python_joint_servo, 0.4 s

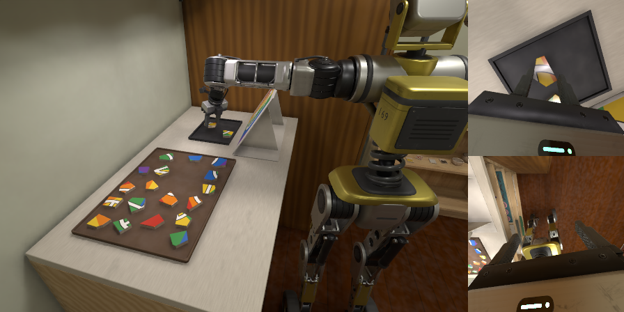R joints 110 34 -66 110 -59 115 -93, 321 -118 1257, 0 0 -100, 0 -100 0, 110. L joints 95 81 -120 80 -99 51 44, 428 589 918, 25 21 -95, 64 -77 0, 48. Torso joints 485. Base. Camera -667 423 1441, 84 5 -54, 5 -100 0
right.servo_j([1.925, 0.593, -1.158, 1.920, -1.037, 2.005, -1.628])
right.gripper.move(0.110)
left.servo_j([1.658, 1.411, -2.099, 1.388, -1.723, 0.891, 0.774])
left.gripper.move(0.048)
torso.move(0.485)
base.move(0.000, 0.000, 0.000)

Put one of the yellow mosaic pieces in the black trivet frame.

right.servo_j([1.927, 0.592, -1.158, 1.918, -1.035, 2.007, -1.628])
left.servo_j([1.529, 1.213, -2.007, 1.068, -1.339, 0.819, -0.005])
left.gripper.move(0.038)
